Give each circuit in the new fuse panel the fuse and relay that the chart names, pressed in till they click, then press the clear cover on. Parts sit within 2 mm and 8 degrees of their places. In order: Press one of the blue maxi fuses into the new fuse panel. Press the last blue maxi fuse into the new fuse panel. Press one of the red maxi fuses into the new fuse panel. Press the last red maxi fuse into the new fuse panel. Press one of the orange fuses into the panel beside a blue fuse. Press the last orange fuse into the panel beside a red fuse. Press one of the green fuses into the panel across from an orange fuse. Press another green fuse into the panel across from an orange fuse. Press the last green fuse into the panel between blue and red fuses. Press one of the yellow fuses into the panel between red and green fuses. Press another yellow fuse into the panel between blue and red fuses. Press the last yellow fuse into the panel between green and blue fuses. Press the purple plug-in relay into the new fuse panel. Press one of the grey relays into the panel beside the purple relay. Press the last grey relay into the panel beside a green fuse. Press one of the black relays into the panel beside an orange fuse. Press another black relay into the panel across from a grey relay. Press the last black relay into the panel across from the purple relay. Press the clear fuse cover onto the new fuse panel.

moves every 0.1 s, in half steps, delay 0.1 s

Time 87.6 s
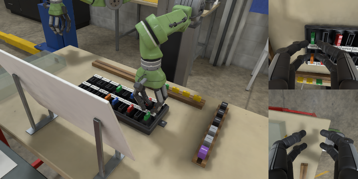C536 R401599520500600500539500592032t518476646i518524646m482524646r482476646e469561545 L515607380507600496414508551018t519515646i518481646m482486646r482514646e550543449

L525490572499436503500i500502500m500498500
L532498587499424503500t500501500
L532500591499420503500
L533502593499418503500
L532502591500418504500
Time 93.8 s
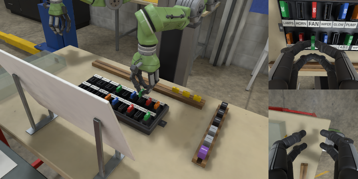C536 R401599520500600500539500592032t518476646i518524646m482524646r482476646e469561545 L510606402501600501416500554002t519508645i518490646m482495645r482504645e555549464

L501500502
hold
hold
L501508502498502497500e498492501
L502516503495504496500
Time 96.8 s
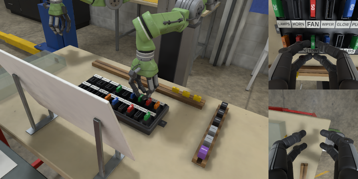C536 R401599520500600500539500592032t518476646i518524646m482524646r482476646e469561545 L510611402503600498417503556010t518512644i518486646m482491645r482508645e555551465

L519460514500476500500m500493501r500508501
L533474522500454500500t500503501m500494501r500507501
L546490530500436500500t500502501
L554500536500426500500
L557500537499420503500r500501500
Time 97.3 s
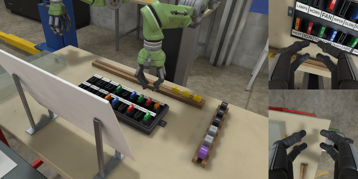C536 R401599520500600500539500592032t518476646i518524646m482524646r482476646e469561545 L518604408503600498401503516017t518517646i518484646m482484646r482516647e561552472

L557500537499418503500
L557500537501418502500
L557502537503418501500
L557502537501420502500
L554510536501422502500
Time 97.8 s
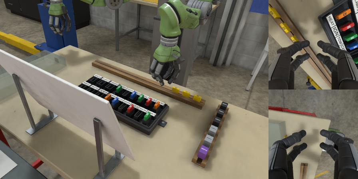C536 R401599520500600500539500592032t518476646i518524646m482524646r482476646e469561545 L531604416501600499412500453017t518517646i518484646m482484646r482517646e569557481

L550518534501428502500
L541528526503444501500
L528532518502464499500
L514532510502482499500
L505524504
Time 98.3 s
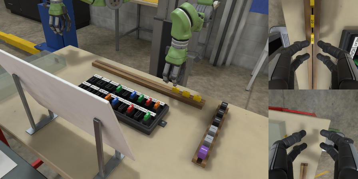C536 R401599520500600500539500592032t518476646i518524646m482524646r482476646e469561545 L541611423500600500446500416017t518517646i518484646m482484646r482517646e576564490

L502512499
hold
hold
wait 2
L501512502
L501524502t500498500i500501500m500502500r500497500
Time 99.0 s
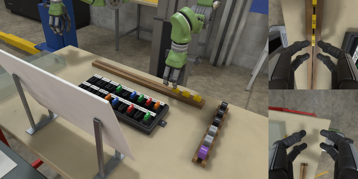C536 R401599520500600500539500592032t518476646i518524646m482524646r482476646e469561545 L541612423500600500446500416017t518517646i518484646m482484646r482517646e576565490

L501526502t500496500i500504500m500504500r500495500
L501518502t500496500
Lt500496500i500504500m500504500r500495500
L503502501t500496500i500504500m500504500r500495500
Lt500496500i500504500m500504500r500495500
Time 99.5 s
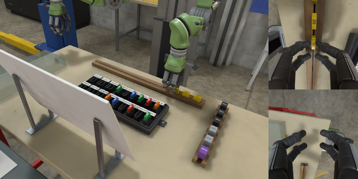C536 R401599520500600500539500592032t518476646i518524646m482524646r482476646e469561545 L541618423500600500446500416009t518512646i518487646m482488646r482512647e576567491

Lt500501500i500499500m500504500r500495500
Lm500504500r500495500
Lm500504501
Lt500492497i500510496m500509496r500490495
Lt500476487i500533481m500531479r500468478
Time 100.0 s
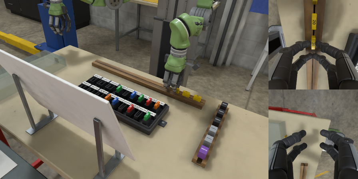C536 R401599520500600500539500592032t518476646i518524646m482524646r482476646e469561545 L541618423500600500446500416009t518512647i518487646m482492647r482506647e576567491

Lt500464475i500547462m500546458r500453457
L501498502t500462470i500550454m500548451r500451449
L501488502t500463472m500547453r500451451
L501478502r500452451
L501462502
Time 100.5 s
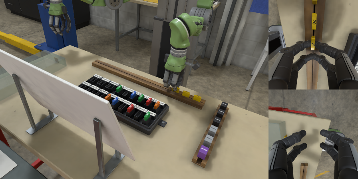C536 R401599520500600500539500592032t518476646i518524646m482524646r482476646e469561545 L541616423500600500446500416002t518508645i518490645m482495645r482504645e576566491

L502450499500502500500
L496444493500510500500
L488448484500520500500
L474456467500538500500
L463470453500552500500
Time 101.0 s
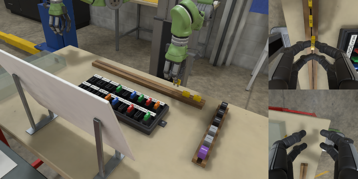C536 R401599520500600500539500592032t518476646i518524646m482524646r482476646e469561545 L539604421500600500437500422002t518508645i518490645m482495645r482504645e573559486

L454482444500562500500
L452492440500566500500
L452498440498568501500
L453500442498568501500
L453498442498568501500
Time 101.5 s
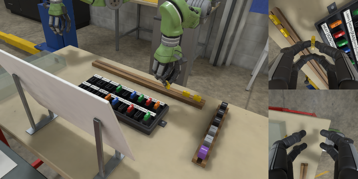C536 R401599520500600500539500592032t518476646i518524646m482524646r482476646e469561545 L528601407501600501408501462002t518508645i518490645m482495645r482504645e565553473

L452498440499566503500
L451498441498568504500
L451500441498568504500
L454506444497566502500
L457510447497560502500
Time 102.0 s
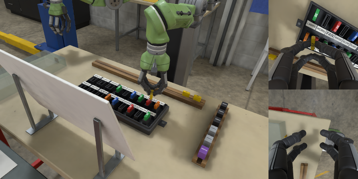C536 R401599520500600500539500592032t518476646i518524646m482524646r482476646e469561545 L515601392501600501402500521002t518508645i518490645m482495645r482504645e555545457

L467518459497546502500
L478520474499530503500
L494520490499514503500
L501514497
L503510501
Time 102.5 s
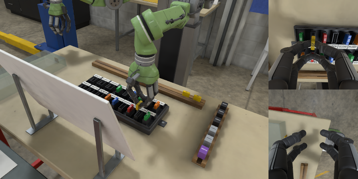C536 R400599520500600500539500592032t518476646i518524646m482524646r482476646e469561545 L507606383500600501416500554002t518508645i518490645m482495645r482504645e549541448

L503502501498500501500
hold
hold
L502508503497496499500
L500516504496494498500
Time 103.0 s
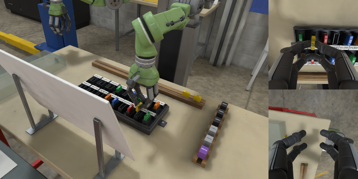C536 R401599520500600500539500592032t518476646i518524646m482524646r482476646e469561545 L507606383500600500416500554002t518508645i518490645m482495645r482504645e549542449

L500520504496494498500
L501514502
L501514502
L501514502
hold
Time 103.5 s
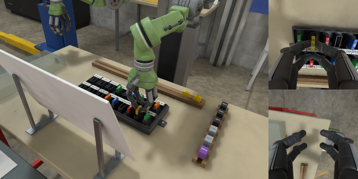C536 R401599520500600500539500592032t518476646i518524646m482524646r482476646e469561545 L507611383501600498414502551002t518508645i518490645m482495645r482504645e548544449

Lt501465474i499550454
L504506502
hold
hold
L504506502
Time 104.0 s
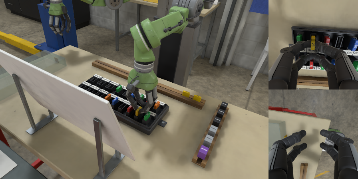C536 R401599520500600500539500592032t518476646i518524646m482524646r482476646e469561545 L507612383501600498414502551002t518508645i518490645m482495645r482504645e548544449

L504512502
L504518502
L502524503
L502530503
L504534502t500464473i500550456
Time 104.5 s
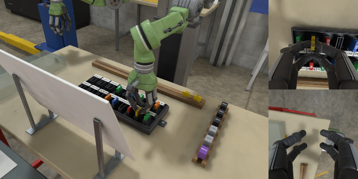C536 R401599520500600500539500592032t518476646i518524646m482524646r482476646e469561545 L507612383500600497414502551001t518507644i518490645m482495645r482504645e548545449

L504534502
hold
hold
L507516503t501480488i500530482m500529481r500470480
L507508503t501500500i500501500m500501500r500499500
